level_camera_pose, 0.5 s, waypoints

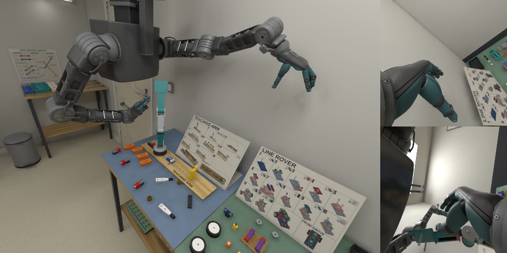R -205 339 921, 72 -66 20, 11 -17 -98, 40, tips 15 19 124, 23 74 125, 6 74 125, -10 40 66. L 406 140 658, 25 96 15, -84 14 52, 96, tips 15 12 123, 21 -106 124, 4 -106 125, -13 -107 122. Base. Camera 1591, 5 47 88, 100 -10 0
R449585480572434520511483402040t500500500i500500500m500500500r500500500 L602535415525596515416514552096t500500500i500500500m500500500r500500500 B500500500

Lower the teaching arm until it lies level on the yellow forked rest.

R448584486577441525501462407040i500501500 L602535414525596514416514552096
